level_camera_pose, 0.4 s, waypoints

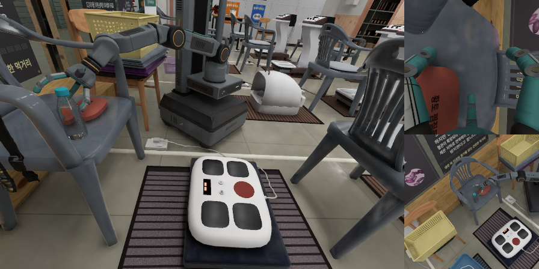R -465 307 585, -51 63 -59, -86 -38 33, 124, tips 0 -70 146, 60 35 146, -61 35 146. Camera 799, 5 57 82, 100 -9 0
R384577396449563441414462533124t500500500i500500500m500500500

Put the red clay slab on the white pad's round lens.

R383584396450566443413462532125
